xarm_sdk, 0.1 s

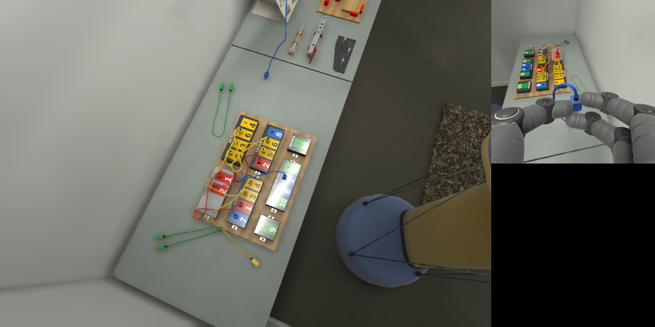R 711 -709 1278, 43 66 -62, 84 -54 1, 0, tips 0 -12 161, 15 19 161, -15 0 158. Base. Camera 753 169 2005, 6 -32 -95, -100 -5 -5
arm.set_servo_cartesian([711.3, -708.7, 1277.9, 179.3, -51.9, 58.0])
arm.set_gripper_position(0)
arm.move_thumb(0.0, -11.7, 160.6)
arm.move_index(15.2, 18.5, 161.0)
arm.move_middle(-15.2, 0.5, 157.9)
base.move(0.0, 0.0, 0.0)

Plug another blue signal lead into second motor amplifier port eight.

arm.set_servo_cartesian([710.2, -709.4, 1276.8, 179.5, -51.8, 57.9])
arm.move_thumb(0.0, -3.0, 155.1)
arm.move_index(15.2, 3.6, 152.1)
arm.move_middle(-15.2, -1.6, 156.8)
base.move(-0.1, 0.0, 0.0)
